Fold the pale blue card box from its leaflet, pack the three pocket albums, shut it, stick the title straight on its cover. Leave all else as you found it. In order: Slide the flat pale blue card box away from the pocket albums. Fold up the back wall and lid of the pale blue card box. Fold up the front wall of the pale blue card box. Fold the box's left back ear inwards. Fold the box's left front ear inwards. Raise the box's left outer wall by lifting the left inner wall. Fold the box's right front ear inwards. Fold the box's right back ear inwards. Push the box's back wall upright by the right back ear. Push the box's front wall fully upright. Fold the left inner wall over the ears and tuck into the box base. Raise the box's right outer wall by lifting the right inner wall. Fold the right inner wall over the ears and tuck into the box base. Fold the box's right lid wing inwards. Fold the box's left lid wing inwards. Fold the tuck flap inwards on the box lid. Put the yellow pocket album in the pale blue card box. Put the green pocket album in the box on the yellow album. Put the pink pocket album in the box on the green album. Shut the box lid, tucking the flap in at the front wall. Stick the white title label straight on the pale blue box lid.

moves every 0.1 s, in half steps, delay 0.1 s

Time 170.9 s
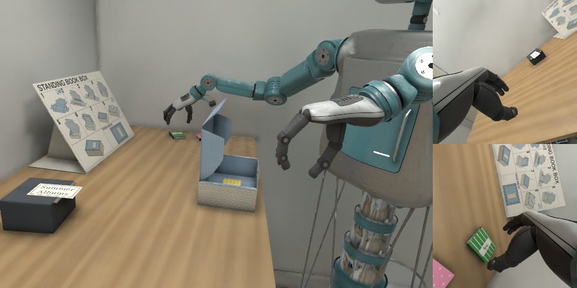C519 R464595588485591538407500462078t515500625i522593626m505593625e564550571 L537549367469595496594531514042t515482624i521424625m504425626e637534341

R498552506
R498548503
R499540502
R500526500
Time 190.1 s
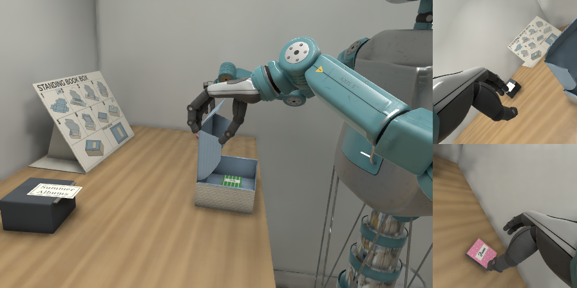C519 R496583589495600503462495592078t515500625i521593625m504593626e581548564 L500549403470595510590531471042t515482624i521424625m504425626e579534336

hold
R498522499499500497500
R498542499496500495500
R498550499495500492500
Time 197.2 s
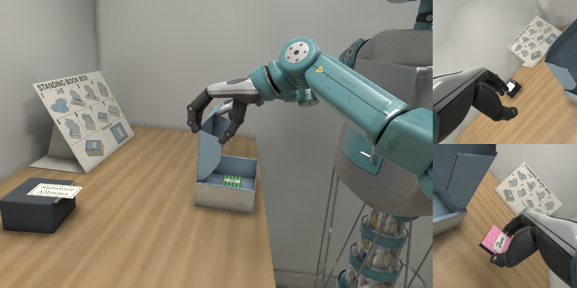C519 R509585523491600498401491489051t515512624i521577625m504578625e596550571 L500549403470595510590531471042t515482624i521424625m504425626e579534336

R514484436501462503500
R513488442499468502500
R508492465499480502500
hold
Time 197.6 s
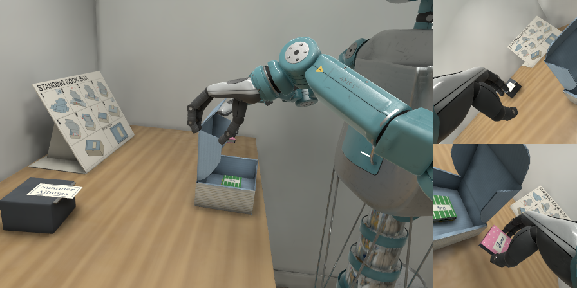C519 R512582510490599496408489463051t515512624i521577625m504578625e592550569 L500549403470595510590531471042t515482624i521424625m504425626e579534336

hold
R499500502
hold
Rt502517498m501494499
B495500496
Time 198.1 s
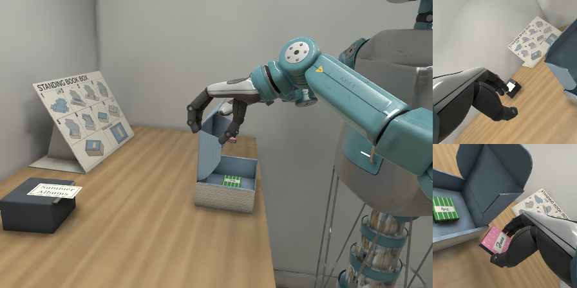C519 R512582510490599496408489463051t515512624i521577625m504578625e592550569 L500549403470595510590531471042t515482624i521424625m504425626e579534336

B483502483
B468504468
B459505459
B461505461
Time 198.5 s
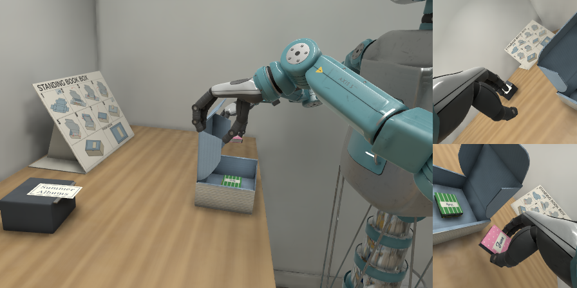C519 R521583515490599497406490468051t516512624i521577625m505578625e605550571 L504549409471595511589531467042t515482624i521424625m504425626e580534339

B473503473
hold
hold
hold
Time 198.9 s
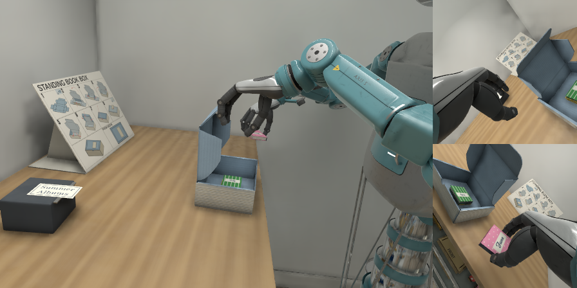C519 R540582524489599497404489476051t516512624i521577625m505578625e627550572 L514548419471595513586532460042t515482624i521424625m504425626e583533343

hold
hold
hold
hold
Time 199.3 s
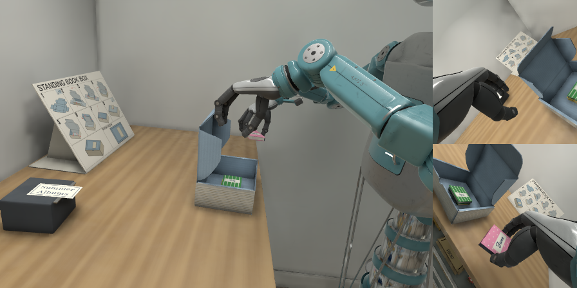C519 R539582524489599497404489475051t516512624i521577625m505578625e626550572 L513549419472595513586531460042t515482624i521424625m504425626e583533343

R493502474501504498500
R488502448499510497500
R482504423499514497500
R479504413500516496500
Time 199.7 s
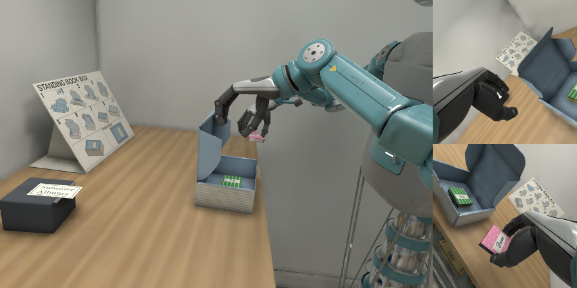C519 R538583518490600498403490478051t516512624i521577625m505578625e622554568 L513549419472595513586531460042t515482624i521424625m504425626e583533343

R478504408500518496500
R477504405500518496500
R477504405500518496500
R477504405500518496500
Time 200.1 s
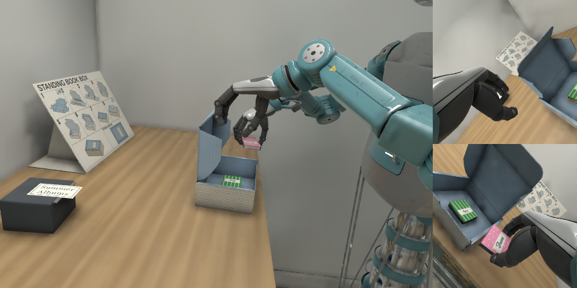C519 R533584499494600499401494491051t516512624i521577625m505578625e609562551 L513549419472595513586531460042t515482624i521424625m504425626e583533343

R479506406500518496500
R479506406500518496500
R478504408500518496500
R476508411500516496500
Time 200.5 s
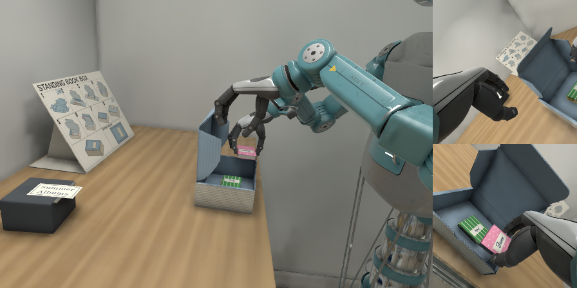C519 R528585480497600500400497505051t516512624i521577625m505578625e597565531 L513549419472595513586531460042t515482624i521424625m504425626e583533343

R467528432499512497500e473488431
R459550456499508497500e484490454
R464556482500504500500
R473550497
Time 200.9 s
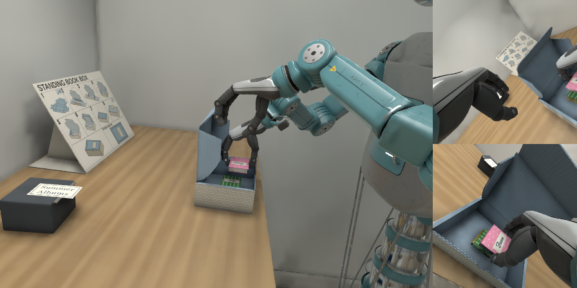C519 R521590465501600500401500514051t516512624i521577625m505578625e591563515 L513549419472595513586531460042t515482624i521424625m504425626e583534343

R486544503
R494536501
R499522502
hold
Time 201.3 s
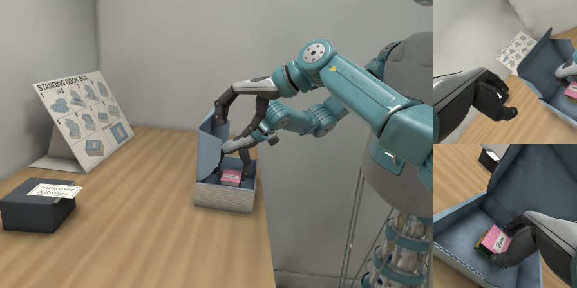C519 R517600464500600500401500515051t516512624i521577625m505578625e592564513 L513549419472595513586531460042t515482624i521424625m504425626e583534343

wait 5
R498500499
hold
hold
hold
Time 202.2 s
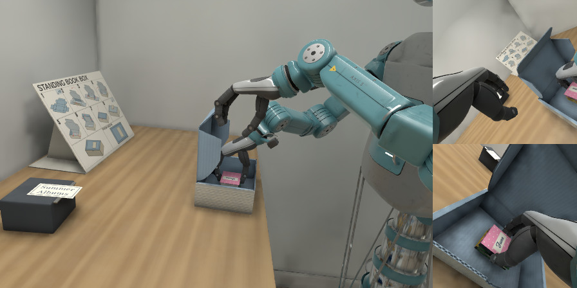C519 R517601464500600500401500515051t516512624i521577625m505578625e592564513 L513549419472595513586531460042t515482624i521424625m504425626e583534343

Rt500509499i500494499m500497500 L488522500498508496500t500506500i500494500m500494500
Rt499500500i500499500m500499500 L477548499494516494500t500511500i500489500m500488500
Rt500499500i500501500m500501500 L468570499494522491500t500515500i500486500m500485500
R500496500t500499500i500502500m500502500 L462578500492526490500t500511500
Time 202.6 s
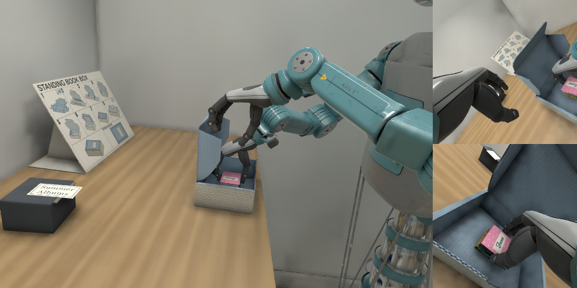C519 R517601464500600500401500515053t516510624i521578625m505578626e592564513 L510555419476596513584528452056t515489624i521417626m504417626e583534343

R504474500t500499500i500503500m500503500 L461584499490526489500
R510452499t500498500i500503500m500503500 L458584499490526489500
R529436499t500492500i500510500m500509500 L458584499490528489500
R551432501t500490500i500513500m500512500 L461584499492528490500
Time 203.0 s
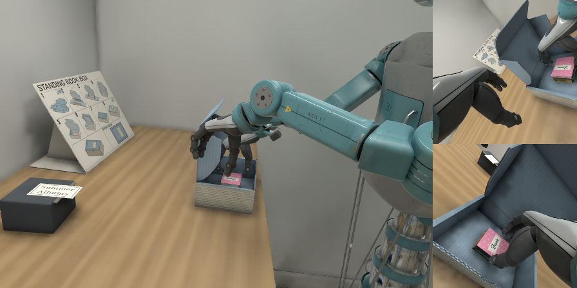C519 R519594464499600500401499515058t516509624i521581625m505582626e591563514 L502573419486599510574517435072t515497624i521410625m504409626e580537348

R569442510t500493500e509508523 L461586499492528490500
R578456519e517512530 L461584499489526491500
R574470521e517510532 L463572498491522492500
R559480518500500500500e505498536 L472556499492518495500
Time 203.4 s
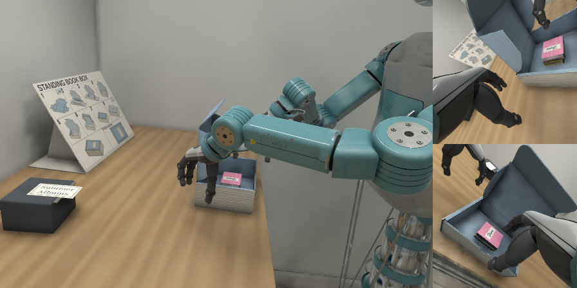C519 R533582467499600500401499515078t516500625i521593625m505593626e593565518 L494591419496600506561507421073t515497624i521410625m504409626e573540361

R514482500497492508500e492490528 L485532498495510497500
R471476479497484517500e485486512
R451460469497482524500e481482500
R450442471498482529500e478476501
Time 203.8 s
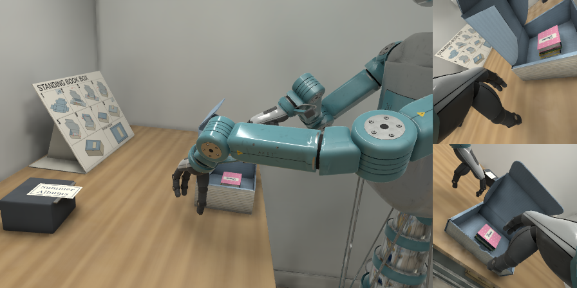C519 R533577465490600498401491508078t516500624i521593625m505593626e593564523 L491597419498600503556504417073t515497624i521410625m504409626e569540371

R465424480499486528500e474474500
R479410489501490524500e471470498
R489404495502494520500e468466494
R496406500504498517500
